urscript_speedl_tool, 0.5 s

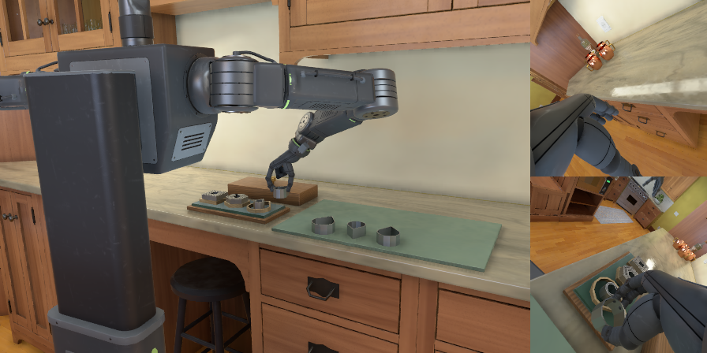R 37 313 1225, 1 100 0, -93 1 36, 32, tips 13 18 104, 20 64 105, 5 61 105, -8 35 47, -18 36 42. L -647 202 1336, 0 100 0, 33 0 -94, 81, tips 13 10 103, 18 -89 104, 3 -90 105, -11 -90 102, -24 -88 86. Base. Camera 403, -1 22 98, 100 3 0

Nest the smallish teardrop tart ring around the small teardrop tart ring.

speedl(in_tool([-0.002, 0.089, 0.025, 0.01, 0.01, -0.42]), a=5) # right
rq_move(200) # right
set_thumb([0.000, 0.000, 0.000]) # right
set_index([0.000, 0.000, 0.000]) # right
set_middle([0.000, 0.000, 0.000]) # right
set_ring([0.000, 0.000, 0.000]) # right
set_little([0.000, 0.000, 0.000]) # right
speedl(in_tool([-0.002, -0.001, 0.001, 0.00, 0.00, 0.00]), a=5) # left
rq_move(0) # left
set_thumb([0.000, 0.000, 0.000]) # left
set_index([0.000, 0.000, 0.000]) # left
set_middle([0.000, 0.000, 0.000]) # left
set_ring([0.000, 0.000, 0.000]) # left
set_little([0.000, 0.000, 0.000]) # left
set_base([0.000, 0.000, 0.000])
